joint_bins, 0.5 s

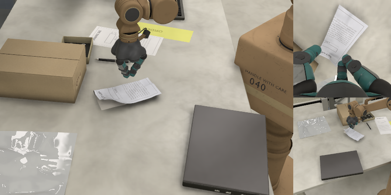R joints 26 51 125 1 90 -98, 624 -279 118, 0 2 -100, 30 95 2, 36, tips 0 -63 119, 10 6 120, -10 6 120. Torso joints 224. Camera 1387 549 910, -56 -54 -62, -72 69 4

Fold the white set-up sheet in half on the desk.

126 151 116 128 128 130 68 128 128 128 128 128 128 128 128 128 128
